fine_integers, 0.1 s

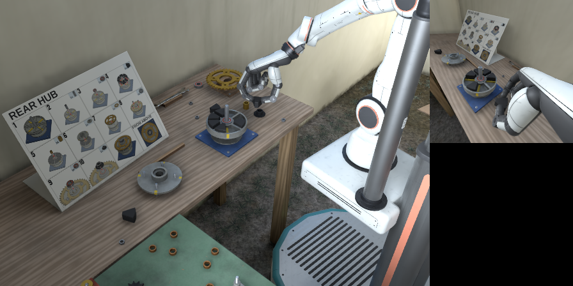R 427 157 82, -23 35 -91, 82 57 2, 11, tips 24 44 154, 25 89 156, 9 64 89, -14 61 79, -31 60 73. Base. Camera -483 1052 957, 61 -47 -64, -62 -78 -1
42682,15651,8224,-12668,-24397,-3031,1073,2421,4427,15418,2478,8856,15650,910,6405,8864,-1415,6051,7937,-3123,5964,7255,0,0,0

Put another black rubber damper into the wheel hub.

43834,20128,10078,-13196,-24161,-3259,0,2524,5129,15171,2572,8251,15334,908,6408,8855,-1433,6087,7883,-3042,5916,7319,-5,-1,1
